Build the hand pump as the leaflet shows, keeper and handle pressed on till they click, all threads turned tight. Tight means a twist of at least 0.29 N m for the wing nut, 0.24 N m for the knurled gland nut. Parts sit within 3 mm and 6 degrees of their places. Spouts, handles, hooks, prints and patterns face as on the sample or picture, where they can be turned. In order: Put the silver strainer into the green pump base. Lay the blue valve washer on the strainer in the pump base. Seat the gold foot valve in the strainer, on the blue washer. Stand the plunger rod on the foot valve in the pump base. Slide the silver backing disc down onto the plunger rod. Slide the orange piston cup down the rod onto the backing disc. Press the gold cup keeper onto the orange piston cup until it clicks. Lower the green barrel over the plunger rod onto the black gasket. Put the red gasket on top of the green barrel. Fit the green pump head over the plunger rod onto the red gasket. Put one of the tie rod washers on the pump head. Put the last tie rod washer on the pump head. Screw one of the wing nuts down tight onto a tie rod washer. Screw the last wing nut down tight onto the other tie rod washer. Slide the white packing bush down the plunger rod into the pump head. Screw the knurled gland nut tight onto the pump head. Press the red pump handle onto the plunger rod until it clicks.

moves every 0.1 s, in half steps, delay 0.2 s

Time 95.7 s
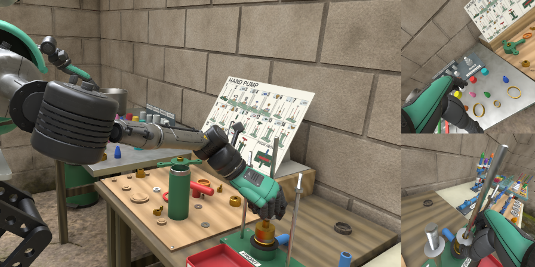C516 R545595429526591531585494448024t515520625i515574626m506544568r490541561l479540555e460528363 L390563575500600500419500441096t515512623i521394624m504394625r488393622l472396602e299558547

R500518500
R500516500
R498512499
hold
hold
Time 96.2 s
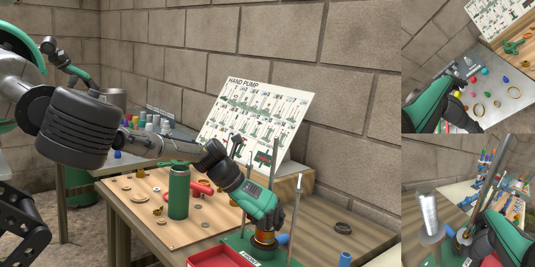C516 R544601429526591531585494448024t515519625i515574626m506544568r490541561l479540555e460530364 L390563575500600500419500441096t515512623i521394624m504394625r488393622l472396602e299558547

hold
Rt500502500i500497500
Rt499500500i500499500
Rt500499500i500501500
Rt500498500i500502500
Rt500498500i500502500
Rt500497500i500503500
Rt500495500i500505500m500500502r500500502l500500501
Ri500503500m500500504r500499503l500500502
Rt500498500m500500504
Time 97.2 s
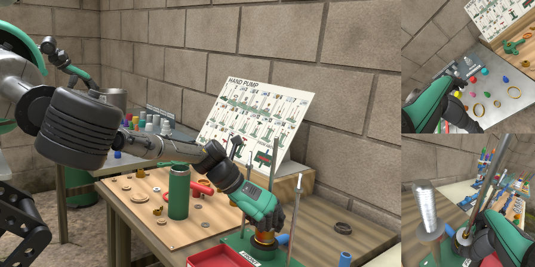C516 R544601429526591531585494448029t516517625i515577626m506544568r490541561l479540555e460531364 L390563575500600500419500441096t515512623i521394624m504394625r488393622l472396602e299558547

Rm500500503r500500502l500500502
R500486500m500500502r500500502
R500466500
R500442500t500499500i500501500l500499501
R500422500l501499501
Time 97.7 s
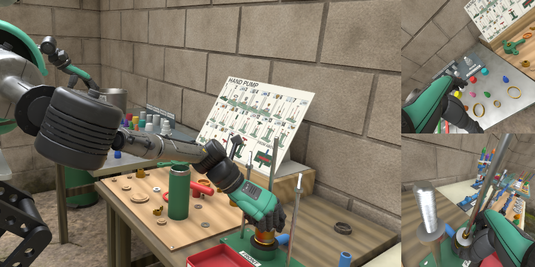C516 R544600429526591531585493448034t515513625i515580626m506543573r491540565l478540558e460530364 L390563575500600500419500441096t515512623i521394624m504394625r488393622l472396602e299558547

R500406500
R498398499
R497394494
R494394490
R490396485
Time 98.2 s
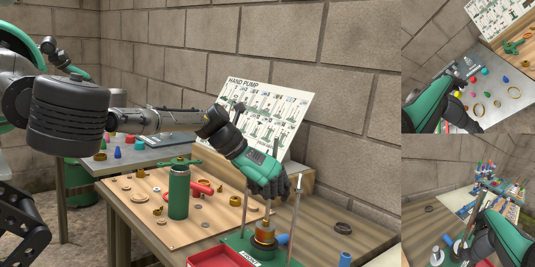C516 R544579429526591531585493448035t515512625i515581626m506543574r491540566l479539559e458525360 L390563575500600500419500441096t515512623i521394624m504394625r488393622l472396602e299558547

R488396477500498500500
R482400471500494500500
R476404465501492503500
R471420490501490503500
R470450540500490500500
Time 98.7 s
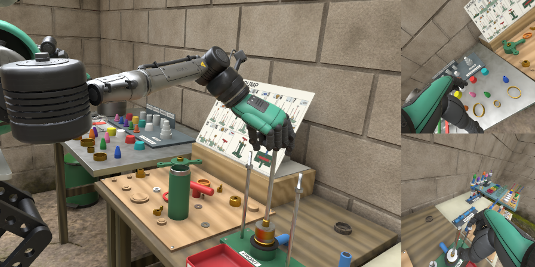C516 R541550424526591532586493449035t515512625i515581626m506543574r491540566l479539559e453519355 L390563575500600500419500441096t515512623i521394624m504394625r488393622l472396602e299558547

R473482582500488500500
R481508600499488502500
R489522602499488502500e550518552
R489530602500486500500
R490532601501486498500
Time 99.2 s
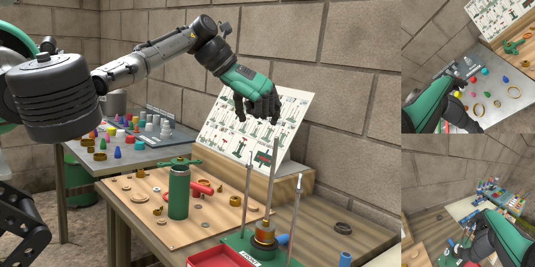C516 R534539436521592534591494458035t515512625i515581626m506543574r491540566l479539559e457520359 L390563575500600500419500441096t515512623i521394624m504394625r488393622l472396602e299558547

R489538598502486501500
R489538598502484501500
R489540598500484500500
R487546594500486500500e527518562
R485550593500486500500
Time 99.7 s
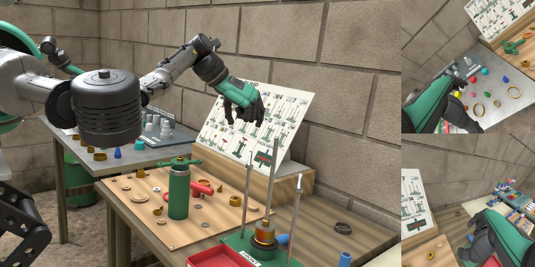C516 R531549464516592537596495471035t515512625i515581626m506543574r491540566l479539559e469525375 L390563575500600500419500441096t515512623i521394624m504394625r488393622l472396602e299558547

R483550589502484501500
R480556586502484501500
R480560583500486500500
R477564579500486500500
R474570573500488500500e503526550
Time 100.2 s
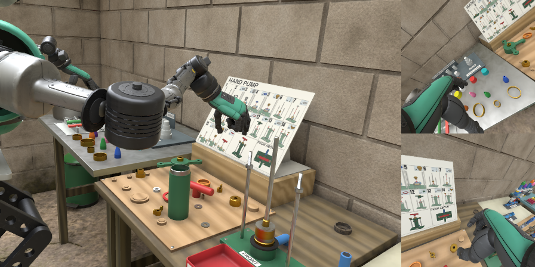C516 R526563489509592538599496485035t515512625i515581626m506543574r491540566l479539559e474532392 L390563575500600500419500441096t515512623i521394624m504394625r488393622l472396602e299558547

R473574567501488498500e500526548
R470580564503488499500e494532545
R469582558502490501500e491534543
R468584555500490500500
R469584554500492500500
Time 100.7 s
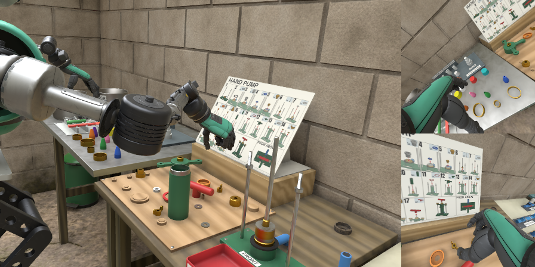C516 R519582509505592539600496497035t515512625i515581626m506543574r491540566l479539559e474540407 L390563575500600500419500441096t515512623i521394624m504394625r488393622l472396602e299558547

R473584547500494500500
R479578536
R487564522e487522527
R493548508
R499528502
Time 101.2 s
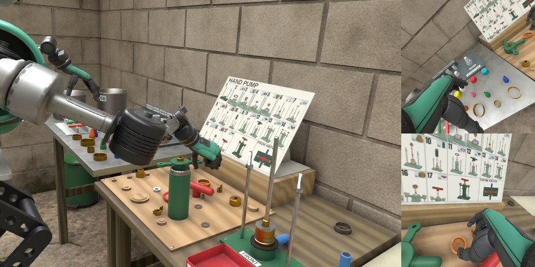C516 R511605523501592539600497504035t515512625i515581626m506543574r491540566l479539559e470550419 L390563575500600500419500441096t515512623i521394624m504394625r488393622l472396602e299558547

R500512500
hold
hold
R500480500
R500458500
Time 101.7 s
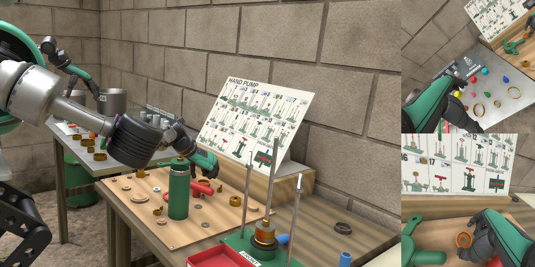C516 R510613524502592539600496504035t515512625i515581626m506543574r491540566l479539559e469552422 L390563575500600500419500441096t515512623i521394624m504394625r488393622l472396602e299558547

R500438500
R499432497
hold
R498504499501498503500
R500546500e495510504
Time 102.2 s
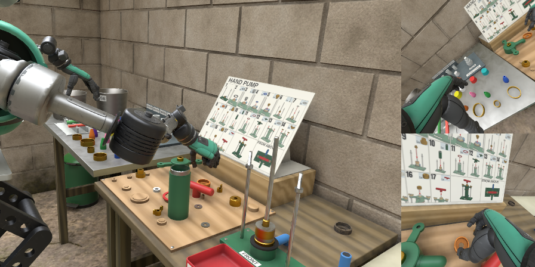C516 R510601524502592539600496504035t515512625i515581626m506543574r491540566l479539559e471549420 L390563575500600500419500441096t515512623i521394624m504394625r488393622l472396602e299558547

R500570500e490518510
R500570500
R500554500
R498542499
R498530499
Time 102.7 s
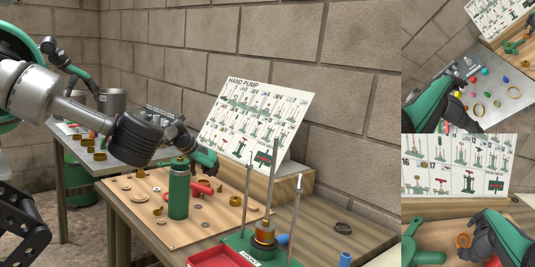C516 R510612524500592539600498505035t515512625i515581626m506543574r491540566l479539559e469552421 L390563575500600500419500441096t515512623i521394624m504394625r488393622l472396602e299558547

R501516498
hold
hold
Rt500503500i500497500
Rt500505500i500495500
hold
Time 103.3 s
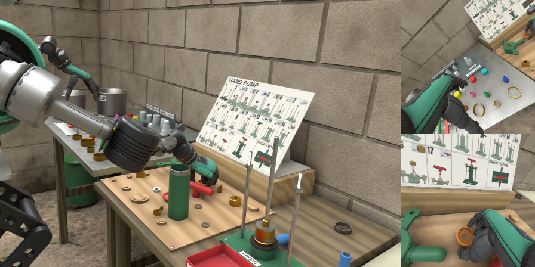C516 R510619524500592539600497505035t515512625i515581626m506543574r491540566l479539559e467555422 L390563575500600500419500441096t515512623i521394624m504394625r488393622l472396602e299558547

Rt500505500i500494500
Ri500494500
Rt500502499i500496499
Rt500507499i501493499m500500498r499500498l500500498
Rm500500497r500500497
R500496500t500509499i500493499m500500497r500500497l500500497
R500480500i500492499m500500497r500500497
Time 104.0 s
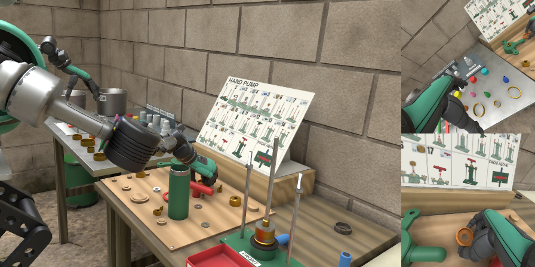C516 R510619524501592539600497505028t515516625i515575626m506544573r490540565l479539559e467555422 L390563575500600500419500441096t515512623i521394624m504394625r488393622l472396602e299558547

R501458498m500500497r500500497l500500498
R505436487m500500497r500500497l500501498e519472476
R509424473e523464465
R516418456500502500500m500500497r500501498l500501498
R521418443500506500500
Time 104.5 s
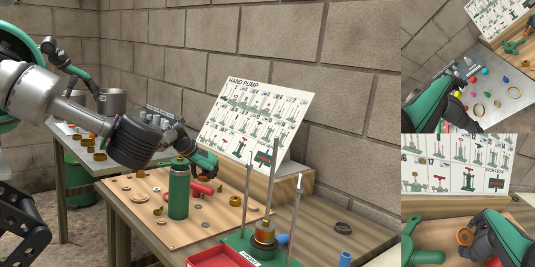C516 R511610523501592540600497504027t515517624i515575626m506544568r490540560l479540555e469551420 L390563575500600499419500441096t515512623i521394624m504394625r488393622l472396602e299558547

R524420435500506500500
R525422433499508502500m500501499r499501499l500501499
R525424433499510502500e507462444
R526424432500510500500e504460445
R527424430500512500500
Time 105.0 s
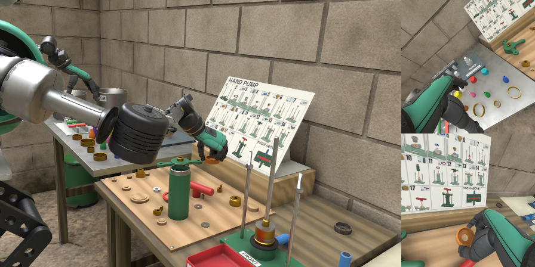C516 R517589508503592540600497499027t515517624i515575626m506544565r490541558l478541553e473543404 L390563575500600500419500441096t515512623i521394624m504394625r488393622l472396602e299558547

R525426429499512502500
R525428429499512502500
R526430427500514500500
R526430427500514500500
R527432426499514502500
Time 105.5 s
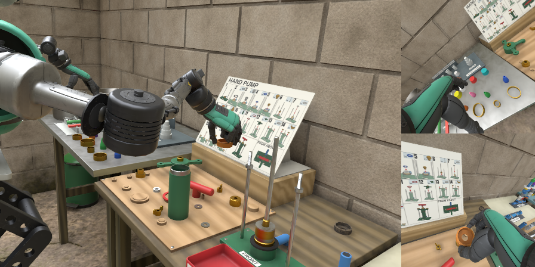C516 R524568489507592539599498488028t515517624i515575626m506545565r490542558l478542552e473533390 L390563575500600499419500441096t515512623i521394624m504394625r488393622l472396602e299558547

R526434423499514502500
R526438423500514500500
R527440421500512500500e484470460
R527440418500512500500
R529446415500512500500
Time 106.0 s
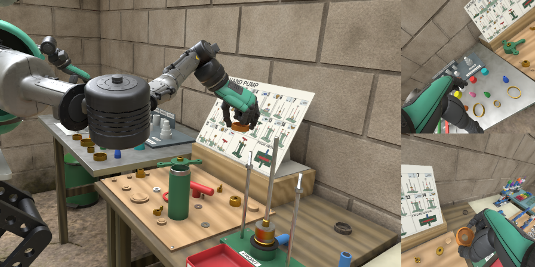C516 R531550468512592538597498475028t515517624i515575626m506545565r490542558l478542552e470526378 L390563575500600499419500441096t515512623i521394624m504394625r488393622l472396602e299558547

R530452413498512499500
R532464410497510501500
R533476408499510502500
R530498416500508500500
R525516429500506500500
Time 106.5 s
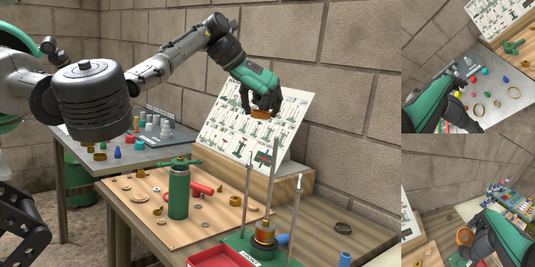C516 R539537444516592536593498465028t515517624i515575626m506545565r490542558l478542552e464521367 L390563575500600500419500441096t515512623i521394624m504394625r488393622l472396602e299558547

R515528458500504500500
R505528484
R501520498
R500506500
hold
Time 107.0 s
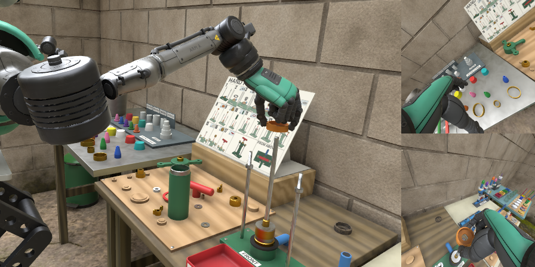C516 R544541429517592536592498460028t515517624i515575626m506545565r490542558l478542552e458520360 L390563575500600500419500441096t515512623i521394624m504394625r488393622l472396602e299558547

hold
R500506500501500498500
R502512501
R500514500
R500516500
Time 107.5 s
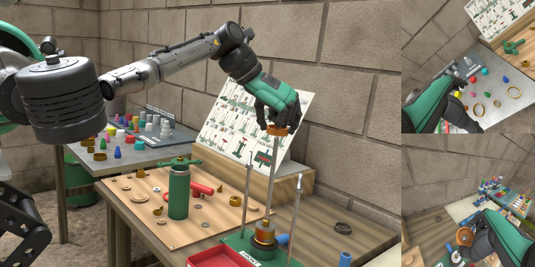C516 R545542429518592536592498460028t515517624i515575626m506545565r490542558l478542552e457520359 L390563575500600500419500441096t515512623i521394624m504394625r488393622l472396602e299558547

R500522500
R500530500
R498546499
R500560500
R500570500
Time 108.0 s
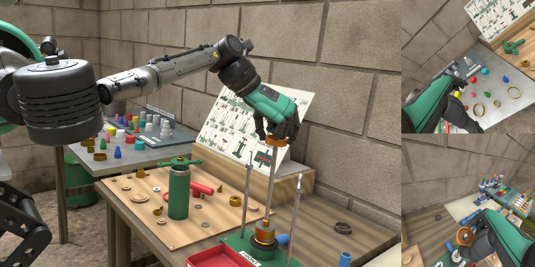C516 R545549429518592536592498460028t515517624i515575626m506545565r490542558l478542552e457520359 L390563575500600500419500441096t515512623i521394624m504394625r488393622l472396602e299558547

R500572500
R500574500
R500574500
R498574499
R498572499t499508499r500501500
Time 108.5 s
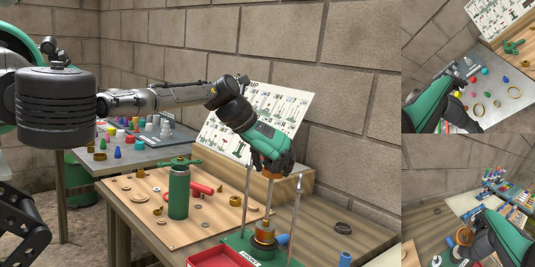C516 R545569429518592536592498460028t515517624i515575626m506545565r490542558l478542552e456522358 L390563575500600500419500441096t515512623i521394624m504394625r488393622l472396602e299558547

R500574500
R500572500
R498564499
R500552500
R500538500
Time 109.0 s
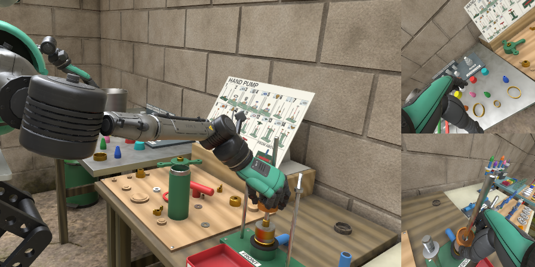C516 R545589429518592536592498460028t514517624i515575626m506545565r490542558l478542552e457526359 L390563575500600500419500441096t515512623i521394624m504394625r488393622l472396602e299558547

R500528500
R500520500
R500516500e504498505
R498510499
hold
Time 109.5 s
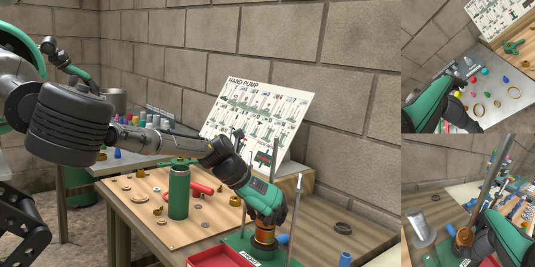C516 R545598429518592536592497460028t514517624i515575626m506545565r490542558l478542552e458529361 L390563575500600500419500441096t515512623i521394624m504394625r488393622l472396602e299558547

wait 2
Rt501504500i501496500
Rt501500500i500499500
Rt500499500i500501500
Rt500498500i500502500
Rt499498500i500502500
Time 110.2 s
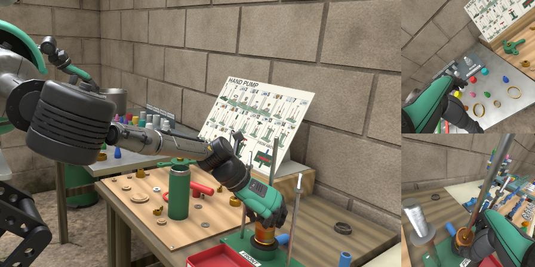C516 R545599429518592536592497460029t515516625i515576626m506545565r490542558l478542552e459528361 L390563575500600500419500441096t515512623i521394624m504394625r488393622l472396602e299558547

Rt500497500i500503500
Ri500504500m500499504r500499502l500500502
Rm500500506r500499505l501498505
Rm500500506r500500504
Rm500500505r500500503l500500503
R500488500r500500502l500500502
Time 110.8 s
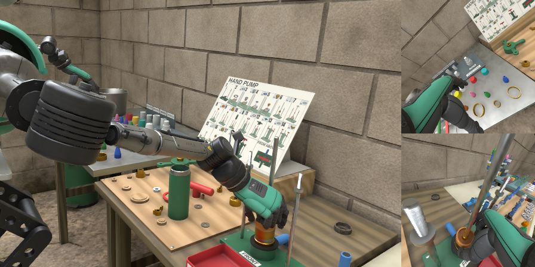C516 R545599429518592536592497460035t515513625i515581626m506544570r490541561l478540556e459528361 L390563575500600500419500441096t515512623i521394624m504394625r488393622l472396602e299558547

R500468500m500500502r500500502
R487448495m500500501r500500502
R464438486l500499501
R436448486t500506500i500495500r500499502l501499501
R413474498t500511500i500489500
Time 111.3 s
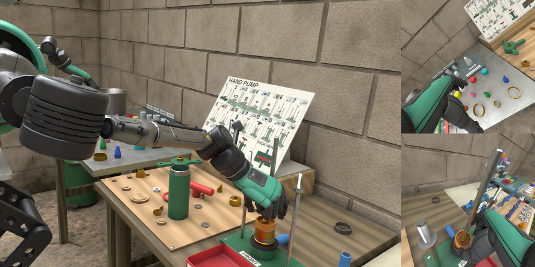C516 R543591428518592536592497460035t515512625i515581626m506544574r490541565l478540558e457526360 L390563575500600500419499441096t515512623i521394624m504394625r488393622l472396602e299558547

R402502517t500511500i500488500
R401520535t501504499i501495499r500500499
R405530549i500497500r500499500
R407532552t500499500i500498500
R411534554500498500500t500504500i500493499m500500499r500500499l500500499
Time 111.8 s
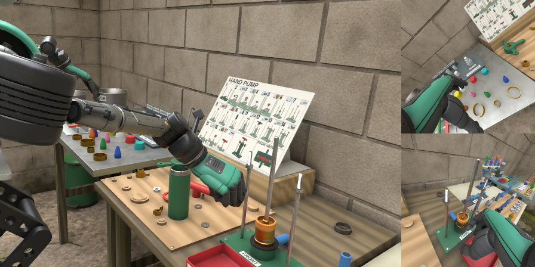C516 R519588432519592536592497460019t515523624i515570625m506544574r490541566l479539559e449519352 L390563575500600500419500441096t515512623i521394624m504394625r488393622l472396602e299558547

R412534555500496500500t500500501i500499500m500500501r500501500l500500501
R413536558t500501500i500499500m500500501l500500501
R413536558499496502500t500501500i500502500r500500501
R415536559e536552549
R415534562500496500500
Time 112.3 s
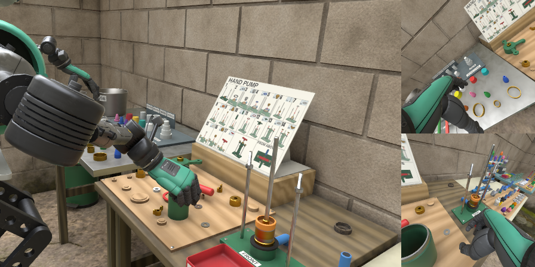C516 R494598447518591536592497462017t515523624i515567626m506544574r490541566l479539560e455527358 L390563575500600500419500441096t515512623i521394624m504394625r488393622l472396602e299558547

R418530566500496500500
R419530568
R423526573500496500500
R427522578e514568596
R433516584500496500500e507562603
